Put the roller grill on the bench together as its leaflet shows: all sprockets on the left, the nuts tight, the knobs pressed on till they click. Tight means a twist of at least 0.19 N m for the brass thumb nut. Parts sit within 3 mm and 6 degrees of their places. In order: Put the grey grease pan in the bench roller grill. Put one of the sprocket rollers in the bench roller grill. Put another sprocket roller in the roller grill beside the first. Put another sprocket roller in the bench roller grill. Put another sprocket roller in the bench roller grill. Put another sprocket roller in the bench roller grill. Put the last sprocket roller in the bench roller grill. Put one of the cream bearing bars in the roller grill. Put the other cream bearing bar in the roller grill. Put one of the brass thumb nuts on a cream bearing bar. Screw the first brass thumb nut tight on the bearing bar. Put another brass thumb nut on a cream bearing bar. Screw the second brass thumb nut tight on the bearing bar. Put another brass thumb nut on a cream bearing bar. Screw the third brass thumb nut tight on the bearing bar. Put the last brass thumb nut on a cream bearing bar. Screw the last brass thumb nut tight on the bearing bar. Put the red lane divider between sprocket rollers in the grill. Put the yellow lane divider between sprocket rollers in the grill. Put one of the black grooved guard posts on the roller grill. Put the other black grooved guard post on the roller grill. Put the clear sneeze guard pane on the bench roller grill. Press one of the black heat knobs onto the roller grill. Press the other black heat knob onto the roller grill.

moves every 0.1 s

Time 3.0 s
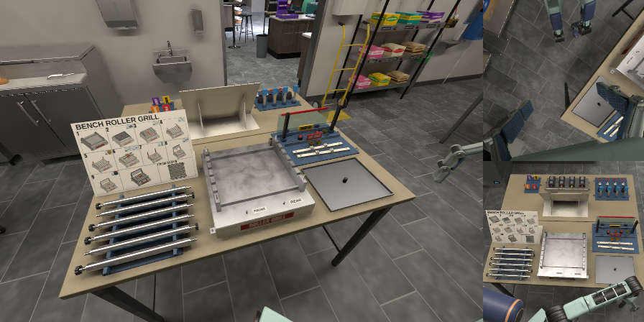C544 R627583314500600500410500544138e561507257 E525543

hold
R500497500
R500491500e500491500
R500483500e500482500
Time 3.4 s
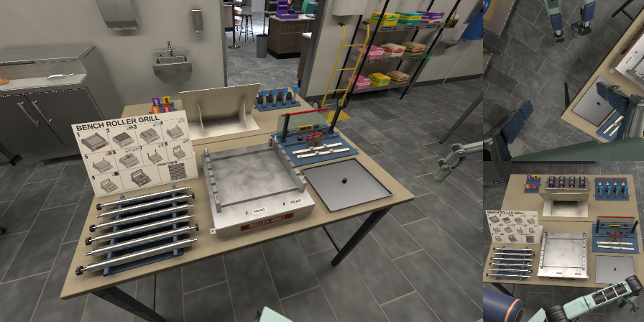C544 R627582314500600500410500544138e561508257 E525543

R500477500e500478500
R500474500e500479500
R500476500e500479500
R500478500e500479500
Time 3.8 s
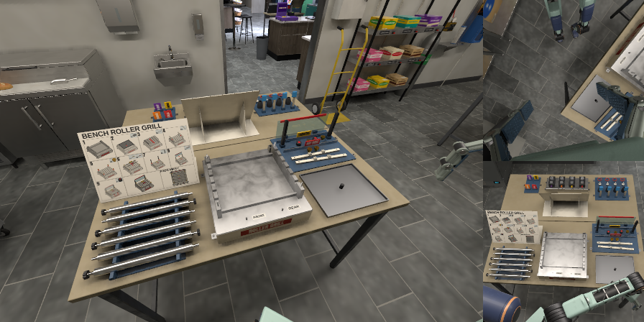C544 R627581314500600500410500544138e561508257 E525543

R500480500e500479500
R500483500e500480500
R500489500e500482500
hold
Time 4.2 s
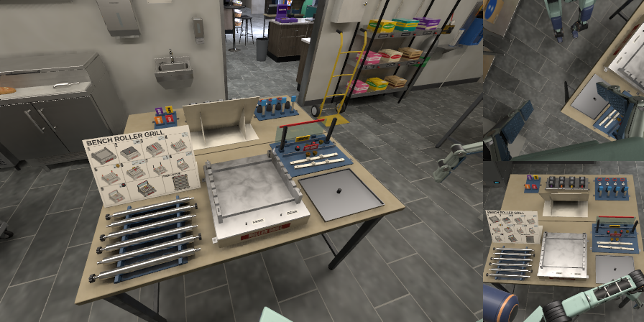C544 R627583314500600501410500544138e561508257 E525543

hold
hold
hold
hold
R498510511500497500493
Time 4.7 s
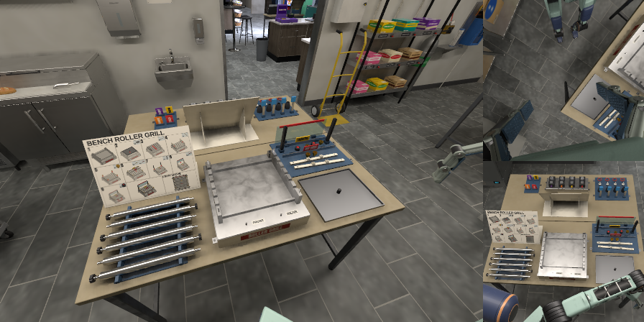C544 R627583314500600500410500544138e561507257 E525543

R497522523500494500481
R495533534500491500500
R494539540500489500478
R494541542500488500500
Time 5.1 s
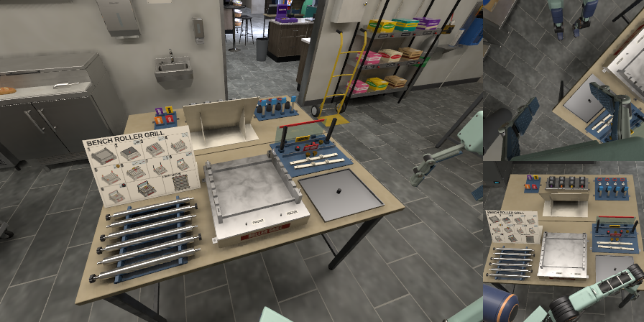C544 R626596327500600500406500533112e566510264 E525543

R494542544501488500484
R494542543501488500500
R493541543501488499482
R493542543501488499500
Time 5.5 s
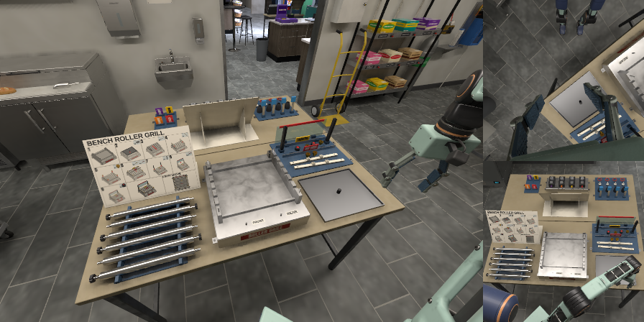C544 R623614346500600499401500515090e575518278 E525543

R494541543501488500482
R494541543501488500500
R494541544501488500483
R494541543501488500500
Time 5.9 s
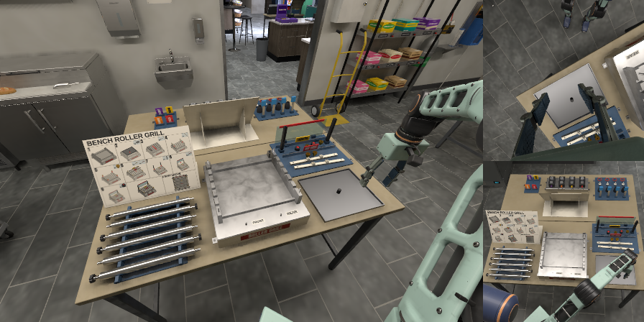C544 R621632364499600499400499497067e582531293 E525543

R494542543501488499483
R494542543502489499500
R495541542502489500489
R497535533501491500500
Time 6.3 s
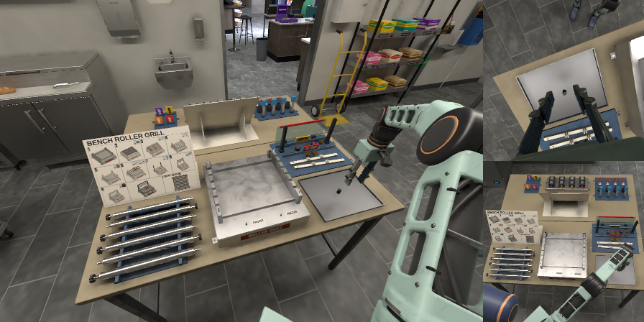C544 R618650383499600499402499480045e585549308 E525543

R498528522501494499500
R499519511
R500512504
R500507500501500500500
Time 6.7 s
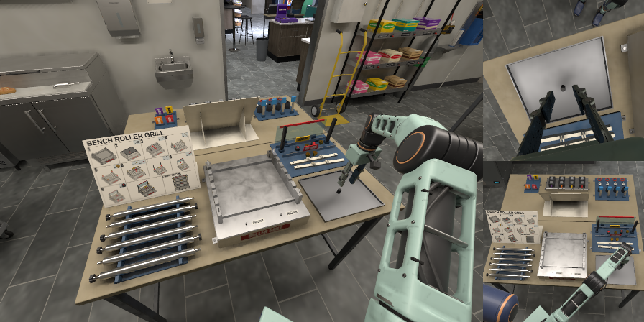C544 R618660389500600499403500475045e585559313 E525543

R500504500
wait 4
R500500500
hold
hold
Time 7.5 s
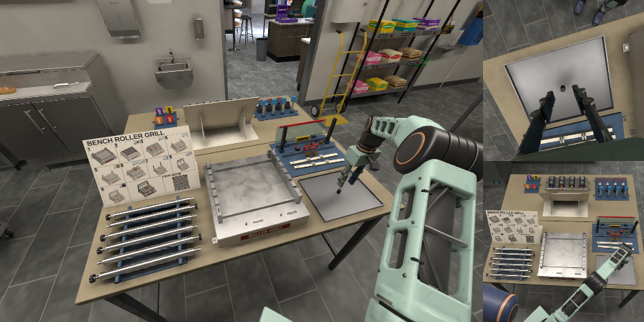C544 R618661389500600500403500475045e586559313 E525543

R501508504
R501516507
R501523508
R501524507
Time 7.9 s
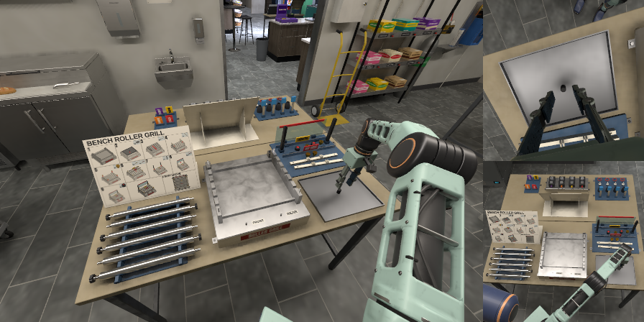C544 R618666391500600500403500475045e586565316 E525543

R501524504
R501521502
R501520500
R501518500
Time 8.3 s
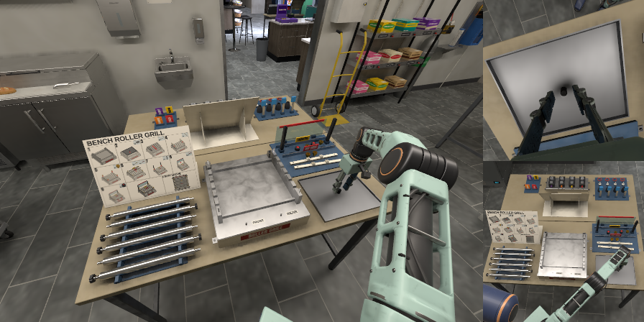C544 R618676392500600500403500474045e587572318 E525543

R500512500
R500504500
hold
R500500499500500500463
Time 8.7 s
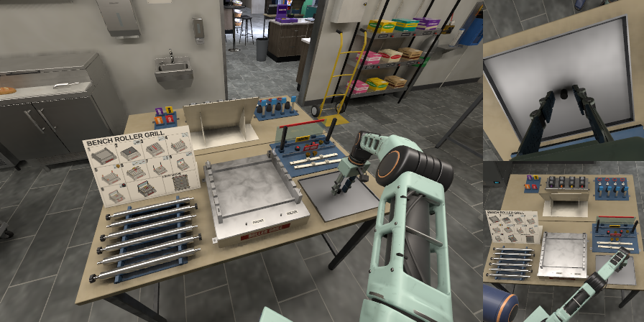C544 R618679392500600500403500474045e587573318 E525543

hold
hold
hold
hold
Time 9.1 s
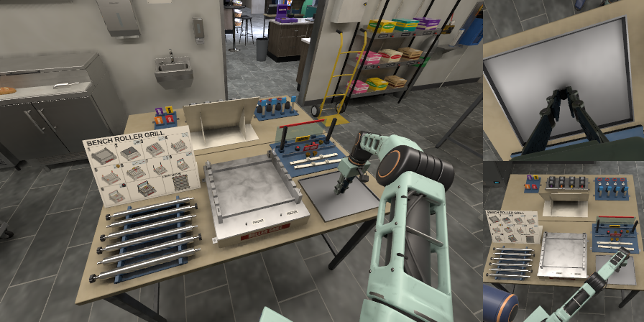C544 R618679392500600500403500474015e587573318 E525543

hold
hold
hold
R498484500
R495466500
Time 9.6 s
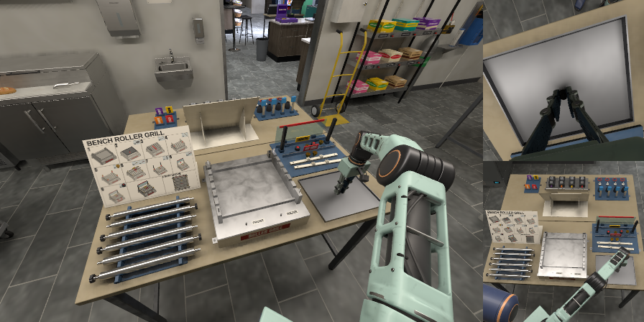C544 R618678391500600500403500475015e586572317 E525543

R483449500
R470444499
R463442500
R462443499
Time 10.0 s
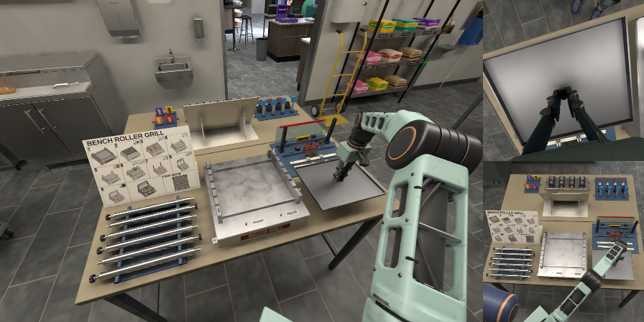C544 R608655392500600500403500475015e580554314 E525543

R462445498
R458450498
R447468498
R438488498
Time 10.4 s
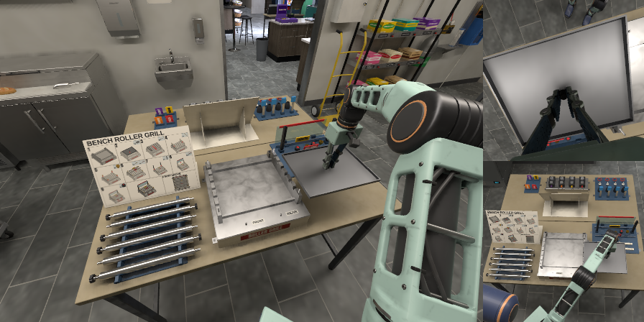C544 R592637392500600501403500475015e570540309 E525543

R434499498499499500500
R434499498
R435499497
R435499497
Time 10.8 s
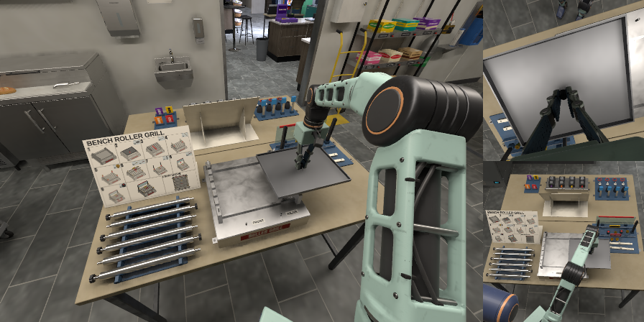C544 R560636391501600500403500475015e557535309 E525543

R435499497
R433498497
R433498497
R436499498
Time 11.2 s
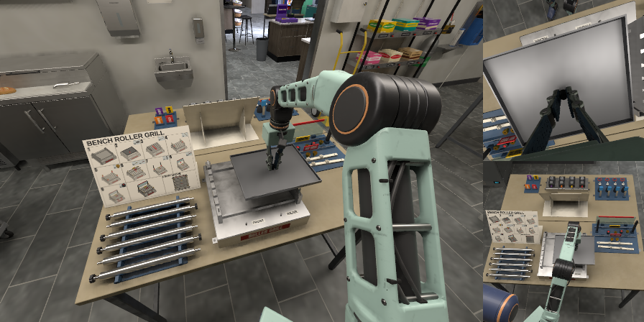C544 R532636391500600500403500475015e545535309 E525543

R447501498
R459504498
R479507499
R493508499
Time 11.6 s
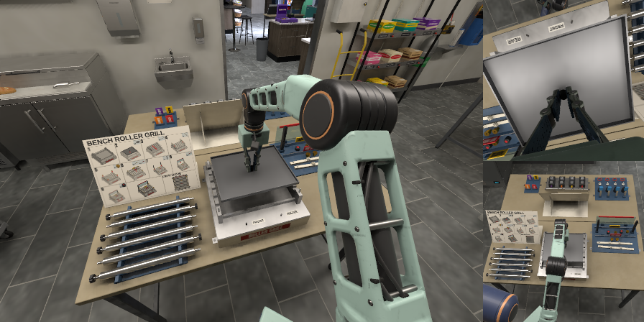C544 R514638390501600500403500474015e537537311 E525543

R500506500
R501503500
R500501500
hold
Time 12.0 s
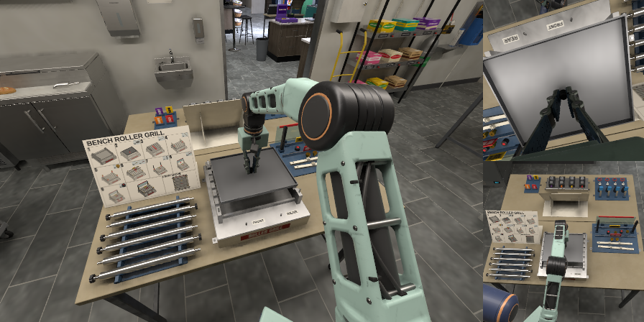C544 R514641390500600500403500474015e537538312 E525543

hold
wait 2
R500503500
R500509501500501500500
R500515501
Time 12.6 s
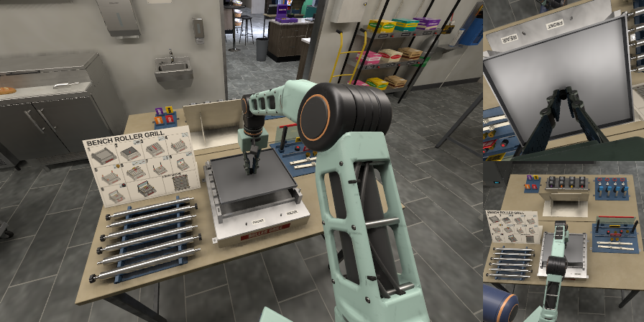C544 R514643391500600500403500475015e536539313 E525543

R500519501
R500522500
R500524499
R500523500
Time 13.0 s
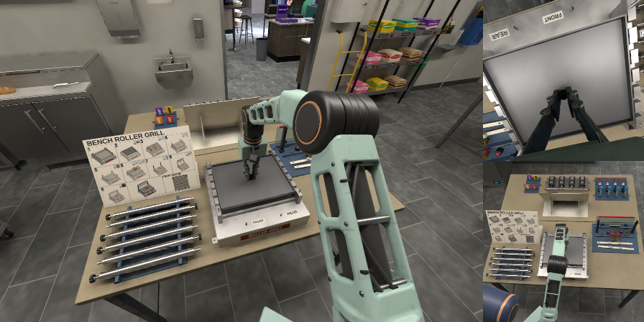C544 R514653391500600500403500475015e536543315 E525543

R500522500
R500513500
hold
R500498499
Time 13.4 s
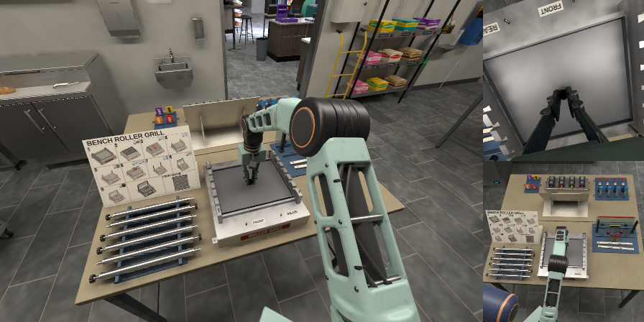C544 R514659391500600500403500475015e536546317 E525543

hold
hold
hold
R500499500
R500501500
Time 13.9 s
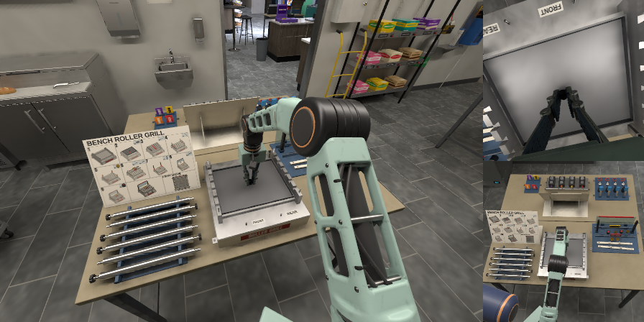C544 R514659391500600500403500475015e536546317 E525543

R500503500
R500504500
R500503500
R500503500
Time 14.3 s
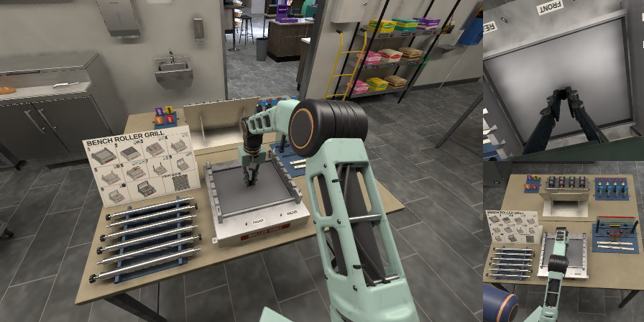C544 R514661391500600500403500475015e535547318 E525543

R500503500
hold
hold
E491503
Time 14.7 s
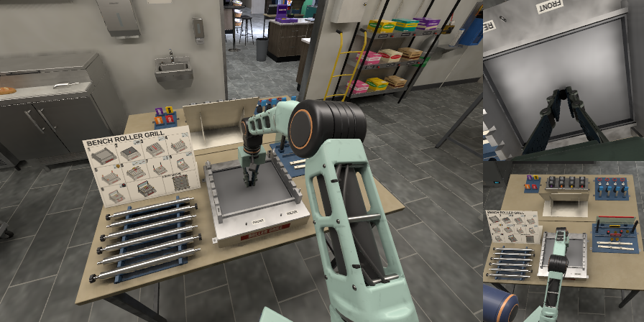C544 R513662391500600500403500475015e535547318 E525543

E468510
E439518
E420524
E421524
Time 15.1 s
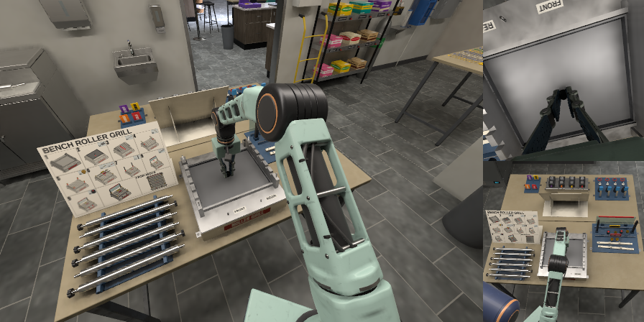C547 R482661391500600500410500456015e518546324 E514546

E445517
hold
hold
hold
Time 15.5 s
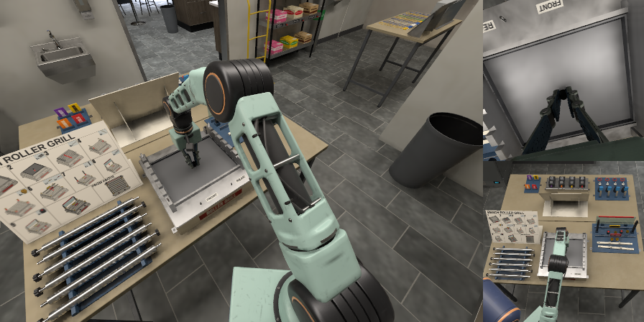C550 R453660385500600500420500440015e500545326 E503550

hold
hold
hold
R500499500
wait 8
R500500500500500500514
hold
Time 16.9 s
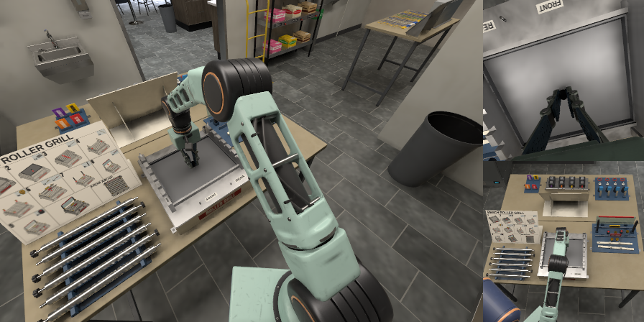C551 R452660385500600500420500440018e500545326 E503550

hold
hold
hold
hold
R500492500
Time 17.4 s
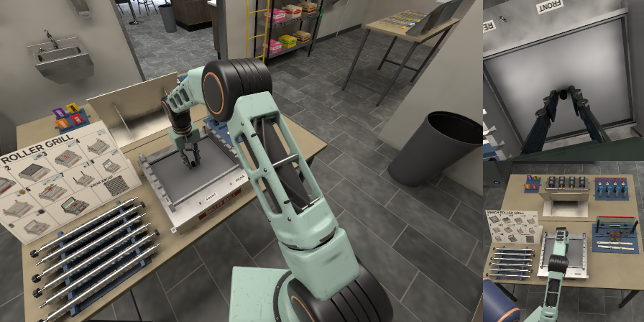C551 R452660385500600500420500440029e500545326 E503550

R500479500
R499466493500498500500
R496458481500493500500
R491463465500486500500
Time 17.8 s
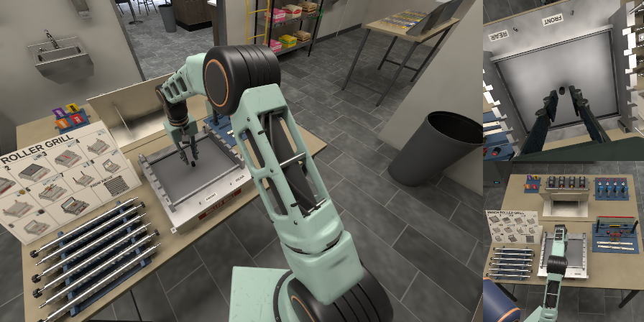C551 R451647381500600500423500437029e502537321 E503550

R487478450500480500500
R486490442500477499500
R485494440500476499500
R485493441499476500503
